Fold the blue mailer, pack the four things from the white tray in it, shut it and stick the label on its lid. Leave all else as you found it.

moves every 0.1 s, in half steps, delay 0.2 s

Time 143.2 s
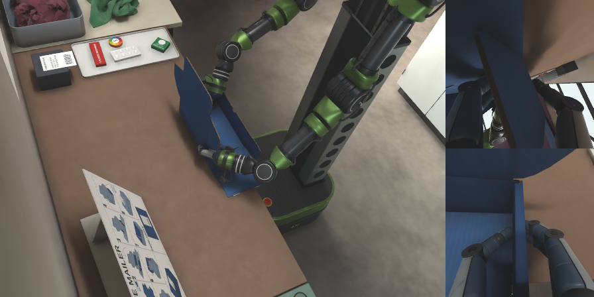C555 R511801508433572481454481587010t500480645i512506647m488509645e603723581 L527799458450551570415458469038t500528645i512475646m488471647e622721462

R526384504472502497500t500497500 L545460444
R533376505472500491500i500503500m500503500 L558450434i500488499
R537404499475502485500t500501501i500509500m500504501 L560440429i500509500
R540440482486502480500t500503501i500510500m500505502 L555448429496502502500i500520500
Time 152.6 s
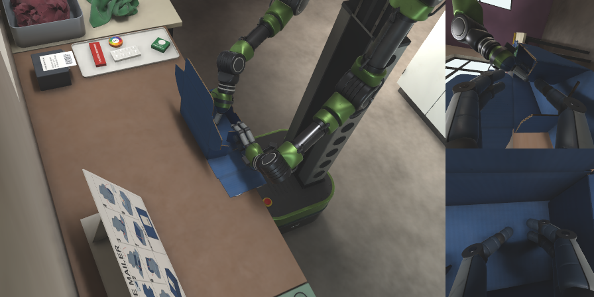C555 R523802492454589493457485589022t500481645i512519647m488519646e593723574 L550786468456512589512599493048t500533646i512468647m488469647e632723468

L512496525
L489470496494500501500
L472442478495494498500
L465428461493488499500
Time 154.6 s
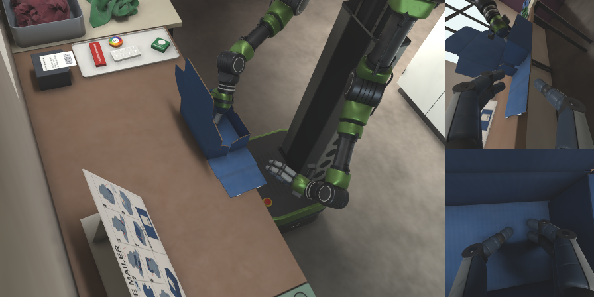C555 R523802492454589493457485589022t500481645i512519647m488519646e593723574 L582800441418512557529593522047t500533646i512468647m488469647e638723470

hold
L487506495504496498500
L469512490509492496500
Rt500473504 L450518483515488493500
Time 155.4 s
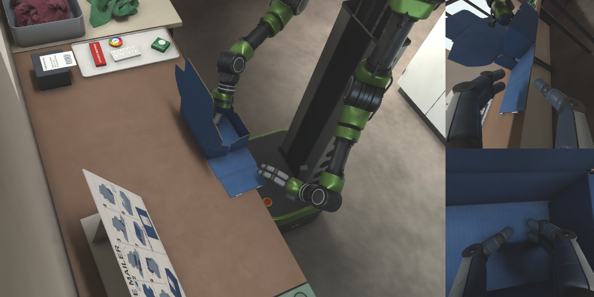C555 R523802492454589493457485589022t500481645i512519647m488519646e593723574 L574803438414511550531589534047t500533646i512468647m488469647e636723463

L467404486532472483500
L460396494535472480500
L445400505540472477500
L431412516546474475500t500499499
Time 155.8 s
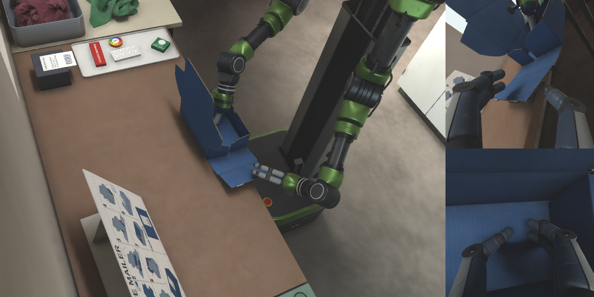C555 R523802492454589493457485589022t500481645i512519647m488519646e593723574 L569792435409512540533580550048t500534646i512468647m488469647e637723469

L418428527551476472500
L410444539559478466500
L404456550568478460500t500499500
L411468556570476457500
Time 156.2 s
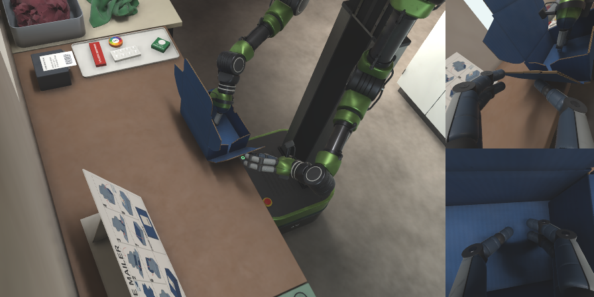C555 R523802492454589493457485589022t500481645i512519647m488519646e593723574 L558778438406518530535560573048t500533645i512468647m488469647e641723477

L427482553569472458500
L446498546565464459500
Rt500473505 L461510540563458460500
L471520533561452461500
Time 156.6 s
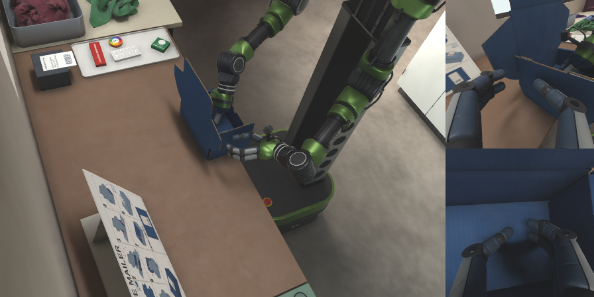C555 R523802492454589493457485589022t500481645i512519647m488519646e593723574 L544773446408529526532520593047t500532645i512468647m488469647e641723477

L478524528561448461500t500501501
L481526526558446458500t500502501
L486528528558442454500t500503501
L490526527555444453500t500504501
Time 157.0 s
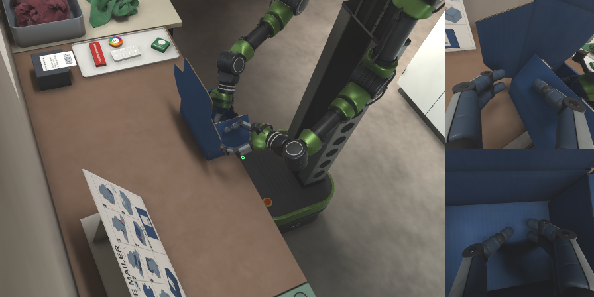C555 R523802492454589493457485589022t500481645i512519647m488519646e593723574 L540776451411543513506482598045t500530645i512468647m488469647e646723480

L494526525552446454500
L498520519541458464500
Lt500504500
L498508505511488491500
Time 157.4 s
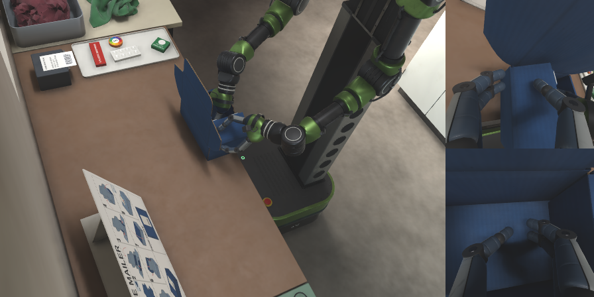C555 R523802492454589493457485589022t500481645i512519647m488519646e593723574 L539780456422563504469457585047t500532646i512468647m488469647e653722484

L497504499
hold
Rt500473504
hold
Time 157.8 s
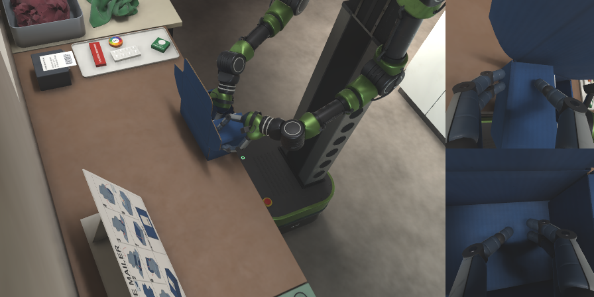C555 R523802492454589493457485589022t500481645i512519647m488519646e593723574 L539781457426567502460453579049t500534646i512468647m488469647e655721484

L496506500t500497500i500505500m500504500
L495518502494500496500t500495500i500506500m500505500
L494532505489500494500m500505500
L494546505483500492500t500495500i500506500m500505500
L494554505481500491500t500495500i500506500m500505500
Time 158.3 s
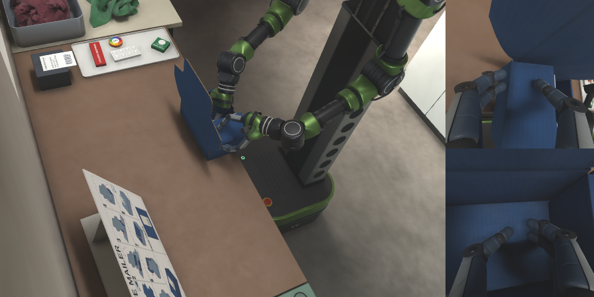C555 R523802492454589493457485589022t500481645i512519647m488519646e593723574 L539781457426568502460454579044t500533646i512471647m488471647e655721484

L496560502478500490500t500495500i500506500m500505500
L497560499474498492500t500494500i500506500m500499500
L499558498465498490500t500499500i500506500m500499500
L498552501454498486500i500506500
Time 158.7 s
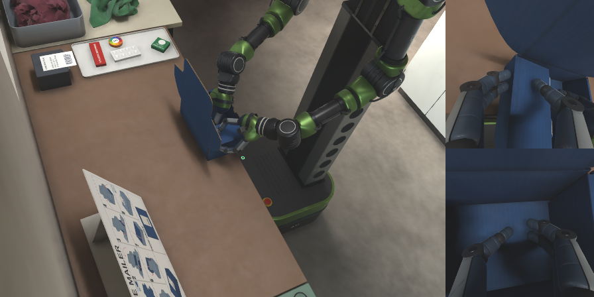C555 R523802492454589493457485589022t500481645i512519647m488519646e593723574 L538790458430571494458465584034t500529646i512479647m488475647e654722482

L498542501449498484500t500498500i500501500m500501500
Rt500473504 L498530501450498488500t500486496i500506497m500509498
L499518498464498492500t500477492i500514494m500516495
L500510496481500498500t500474489i500519492m500519493
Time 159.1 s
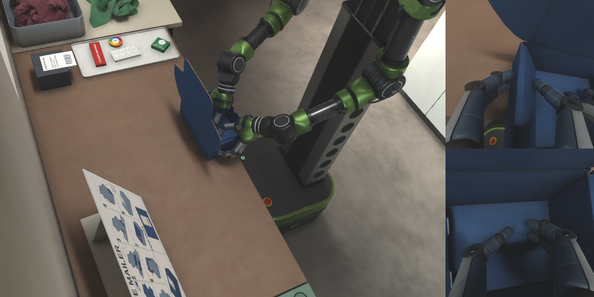C555 R523802492454589493457485589022t500481645i512519647m488519646e593723574 L538797458434572478455486588034t500529646i512482647m488474647e655722480

L504504494497500503500t500480492i500520492
L504502494508500507500t500481493i500522491m500513496
L506500493515500509500
L505496491518500511500
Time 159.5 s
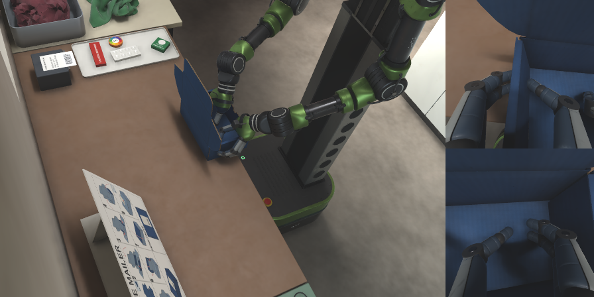C555 R523802492454589493457485589022t500480645i512519647m488519646e593723574 L538799457436569467454500589018t500519643i512484646m488484644e656722478

L504496494520500511500t500480492i500519492
Rt500473504 L504494494518500510500t500478491i500519492m500512495
Li500520492m500513495
Li500520492m500514495
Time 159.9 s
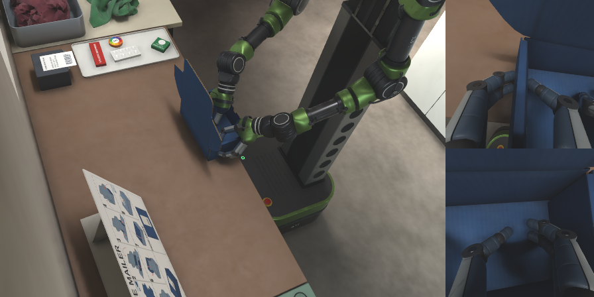C555 R523802492454589493457485589023t500480645i512519647m488519646e593723574 L539799456432568472454490589015t500518644i512487645m488485644e657722480

Lt500487495i500520491m500515494
Rt500474504 Lm500515494
Lm500515494
hold
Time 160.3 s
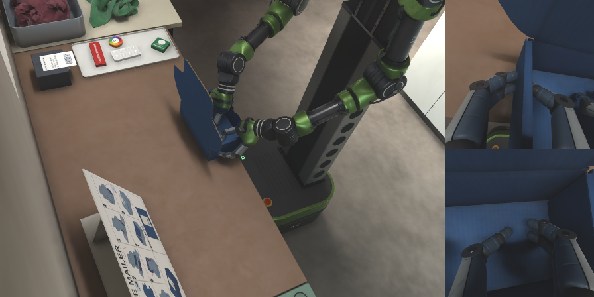C555 R523802492454589493457485589023t500480645i512519647m488519646e593723574 L539799456431568475455486588005t500511642i512490645m488488644e656722480

Rt500475504 L496498502498502501500t500491497i500514494m500510496
L495506504492502497500t500495498i500511495m500507497
L495514504483500492500t500498499i500509496m500506498
L495524504477500488500t500499500i500508497m500504499
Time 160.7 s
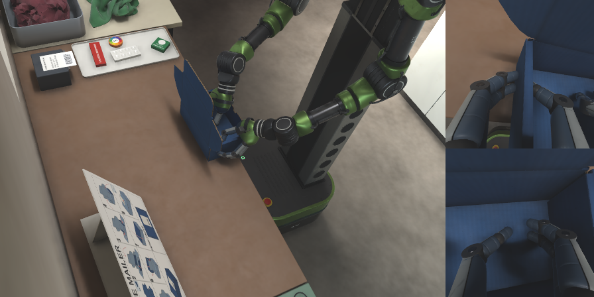C555 R523802492454589493457485589023t500480645i512519647m488519646e593723574 L539798456431568475455486588005t500511643i512491646m488488644e656722481

L495528504474500486500t500501501i500507497
Rt500476504 L495528504475502485500t500501501m500503499
L494528507474500486500t500498499i500505498m500500501
L493526508473498488500t500498499m500499501
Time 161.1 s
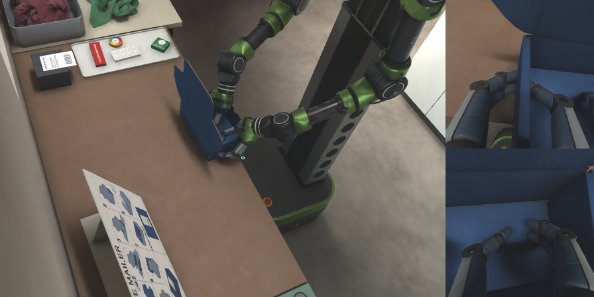C555 R523802492454588493457485589023t500480645i512519647m488519646e593723574 L539800456434568468454498589006t500513643i512490646m488489644e656721479

L493524508470498492500t500496499i500506499m500500501
L492522506472498495500t500497499
L494522505477498497500
Rt500477504 L493518503484498503500t500499500
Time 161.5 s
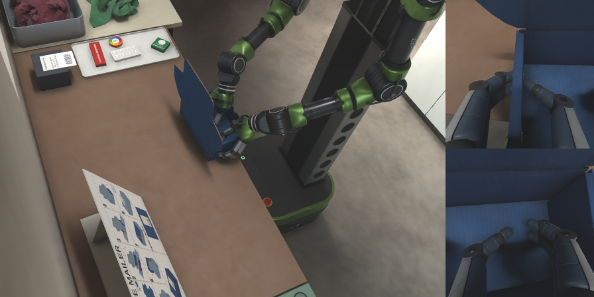C555 R523802492454588493457485589023t500480645i512519647m488519646e593723574 L540801456441570461456513589007t500513643i512489646m488489645e655722477

Lm500501499
Rt500478505 Li500510497
hold
hold
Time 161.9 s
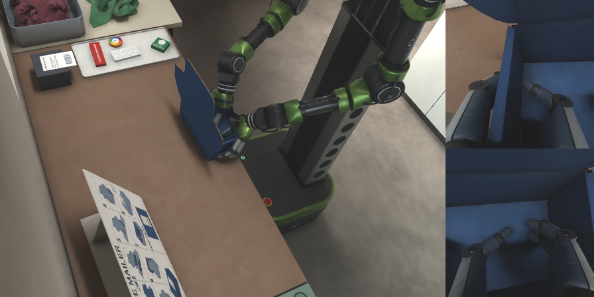C555 R523802492454588493457485589023t500479645i512519647m488519646e593723574 L539803456443567453455523586007t500511643i512486648m488489645e655722476

Li500507497m500501500
Li500503499m500501500
Rt500477504 Lt500501500i500499500m500499500
Lt500503500i500498500m500498500
Lt500504500i500497500m500496500
Lt500506501i500496500m500495500
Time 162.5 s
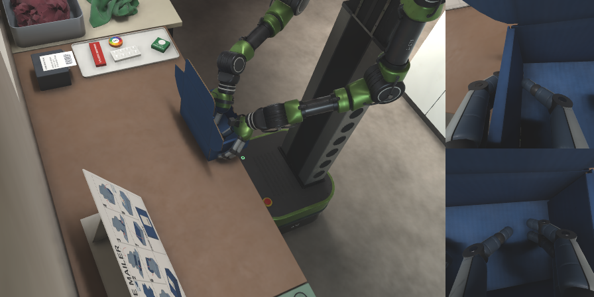C555 R523802492454589493457485589022t500480646i512519647m488519646e593723574 L539803456443567453456523587008t500511643i512485648m488488645e655722476

Lt500517502i500486499m500487501
Lt500525502i500485499m500483501
Lt500527502m500486501
Lt500526502
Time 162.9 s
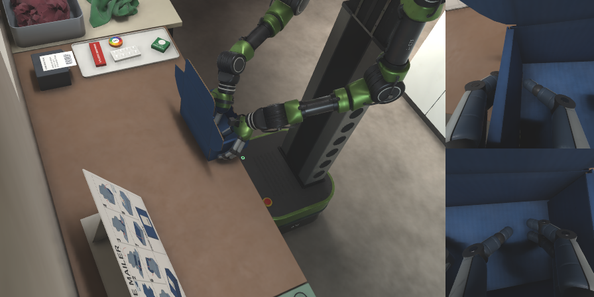C555 R523802492454589493457485589022t500480646i512519647m488519646e593723574 L539803457442567453456523587018t500516643i512479648m488482645e655722476

Lt500524501i500498499
Lt500523501m500498500
L500510500t500521502
L503494503505500498500t500511502m500500501
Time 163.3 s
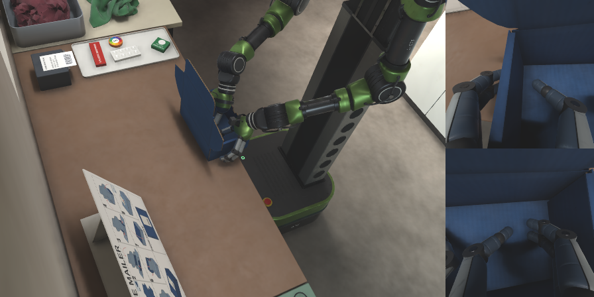C555 R523802492454588493457485589022t500480646i512519647m488519646e593723574 L539802456441565453455522587045t500530643i512468647m488468646e655722476

L508468503513500499500t500500502i500503500m500503500
Rt500476503 L513432505521500503500t500489499i500507499m500507499
L514396502528502509500t500479496i500512498m500512497
L516386501531504510500t500478495i500514497m500514497
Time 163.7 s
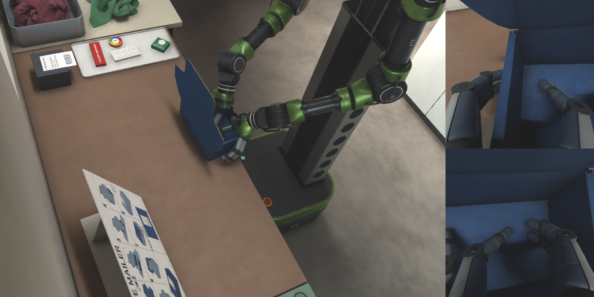C555 R523802492454589493457485589022t500480646i512519647m488519646e593723574 L540800457441567454455520587055t500540645i512468646m488468647e657722476

L515390493528510509500t500505502i500494501m500494501
Rt500477504 L518410472521522508500m500490502
L525426449512538508500
L532440426503550507500
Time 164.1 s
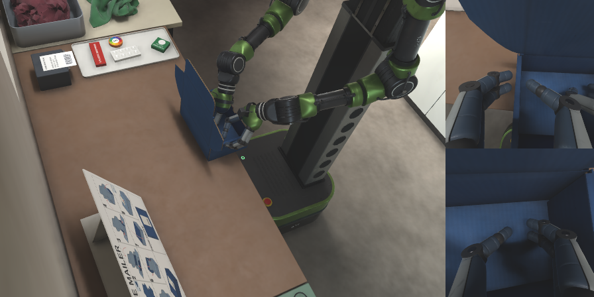C555 R523802492454589493457485589023t500479645i512519647m488519646e593723574 L542784458437570466456504590024t500520642i512479644m488479645e665720481

L537446413497554508500
Rt500478504 L536452400492550510500
L529456394490544516500
L519462397489536518500
